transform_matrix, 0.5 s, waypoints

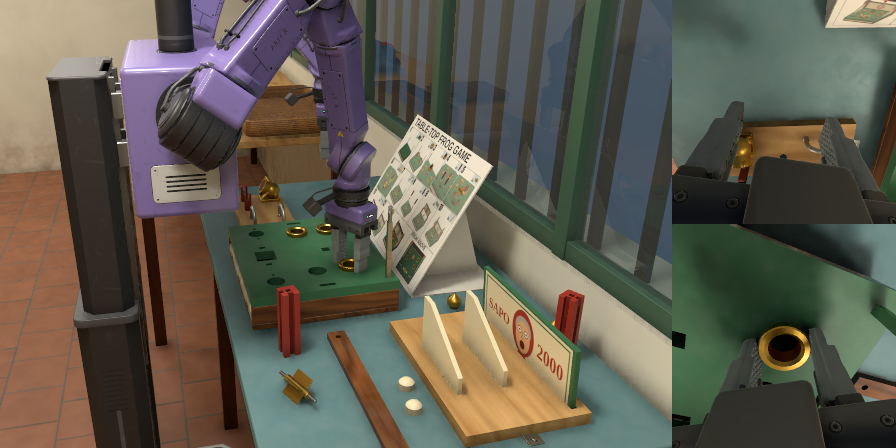R 343 -83 82, 0 0 -100, 52 -85 0, 45. L 401 369 172, 0 0 -100, -20 -98 0, 70. Base. Camera 30 -1231 653, 22 90 -38, 97 -24 0
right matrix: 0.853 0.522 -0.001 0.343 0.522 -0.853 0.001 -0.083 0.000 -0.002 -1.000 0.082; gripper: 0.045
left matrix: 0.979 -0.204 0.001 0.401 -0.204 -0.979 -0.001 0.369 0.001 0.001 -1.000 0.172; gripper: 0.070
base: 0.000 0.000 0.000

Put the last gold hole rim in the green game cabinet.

right matrix: 0.853 0.522 -0.001 0.344 0.522 -0.853 0.001 -0.082 0.000 -0.001 -1.000 0.081; gripper: 0.058
